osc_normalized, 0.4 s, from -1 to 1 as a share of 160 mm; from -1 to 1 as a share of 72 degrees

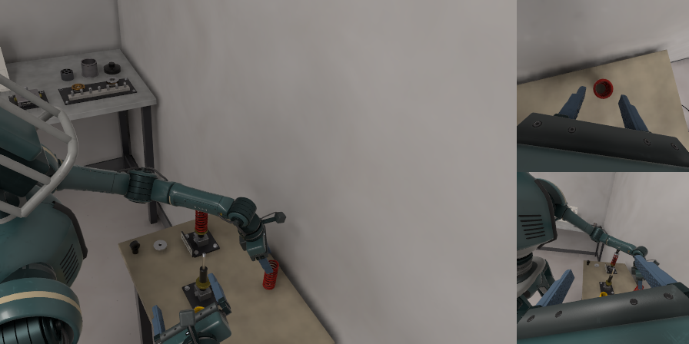R 325 -225 396, 9 98 -19, 90 0 43, 110. L 635 12 119, 39 -14 -91, -34 -94 0, 60. Base. Camera 177 -742 1143, 36 69 -63, 92 -39 10

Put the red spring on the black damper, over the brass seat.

[0.000, 0.000, 0.000, 0.000, 0.000, 0.000, -1.00, 0.093, -0.038, -0.213, 0.000, 0.002, 0.000, 0.09, 0.000, 0.000, 0.000]
